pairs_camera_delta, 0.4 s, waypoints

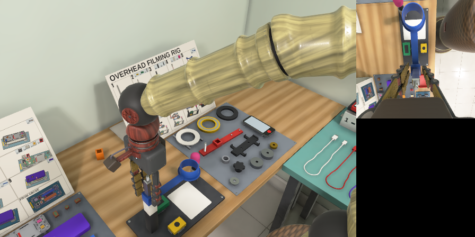R -73 186 748, 0 77 64, 67 48 -57, 39. Base. Camera 795, 0 -77 -64

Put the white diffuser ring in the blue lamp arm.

position x=+16 y=-52 z=+24 rotation rx=-0.2 ry=-4.2 rz=-3.1 grip=+41 | base forward=+0 left=+0 turn_left=+0.0
